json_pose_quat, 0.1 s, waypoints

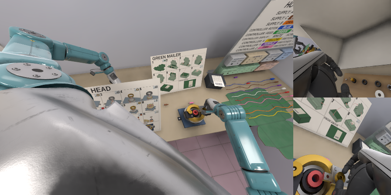R 518 -78 102, 0 0 -100, 94 34 0, 9, tips 18 31 106, 18 66 107, 7 43 69. L 281 461 106, 0 0 -100, 4 100 0, 11, tips 17 -28 107, 18 -66 107, 6 -44 74. Base. Head 39 58. Camera 86 44 673, 41 33 -85, 63 -78 0
{"right": {"position": [0.518, -0.078, 0.102], "rotation": [0.002, 0.575, 0.818, 0.000], "gripper": 0.009, "thumb": [0.018, 0.031, 0.106], "index": [0.018, 0.066, 0.107], "middle": [0.007, 0.043, 0.069]}, "left": {"position": [0.281, 0.461, 0.106], "rotation": [0.000, -0.021, -1.000, 0.002], "gripper": 0.011, "thumb": [0.017, -0.028, 0.107], "index": [0.018, -0.066, 0.107], "middle": [0.006, -0.044, 0.074]}, "base": [0.000, 0.000, 0.000], "head": [0.681, 1.017]}

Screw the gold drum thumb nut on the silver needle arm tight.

{"right": {"position": [0.519, -0.080, 0.100], "rotation": [0.003, 0.487, 0.873, -0.004], "gripper": 0.010, "thumb": [0.017, 0.030, 0.105], "index": [0.018, 0.068, 0.107], "middle": [0.007, 0.044, 0.070]}, "left": {"position": [0.282, 0.460, 0.106], "gripper": 0.012, "index": [0.018, -0.066, 0.108], "middle": [0.007, -0.044, 0.073]}}
